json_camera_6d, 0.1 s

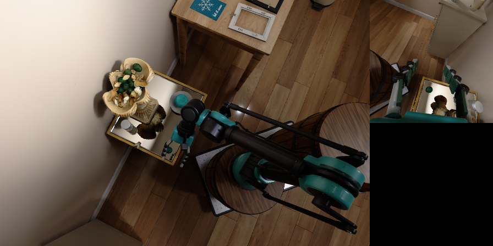R -48 153 1031, -31 78 55, -93 -36 -2, 70. Camera 1294, 0 -20 -98
{"arm": {"position": [-0.048, 0.153, 1.031], "rotation": [-0.186, 0.519, -0.835, -0.933, -0.360, -0.016], "gripper": 0.070}}

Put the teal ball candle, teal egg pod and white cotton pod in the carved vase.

{"arm": {"position": [-0.058, 0.142, 1.083], "rotation": [-0.205, 0.543, -0.815, -0.939, -0.345, 0.006], "gripper": 0.066}}
